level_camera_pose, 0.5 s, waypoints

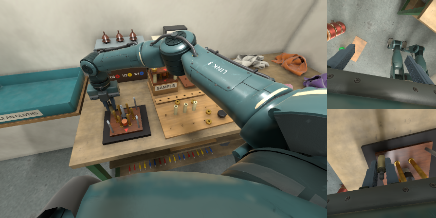R -236 443 417, 0 100 0, 97 0 23, 17. L -468 201 1, 0 100 0, 87 0 50, 110. Base. Head -30 48. Camera 513, 0 74 67, 100 0 0
R441611354500600500597500523017 L383550250500600500587500550110 B500500500 E500500

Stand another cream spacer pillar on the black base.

R441608354500600500597500523028
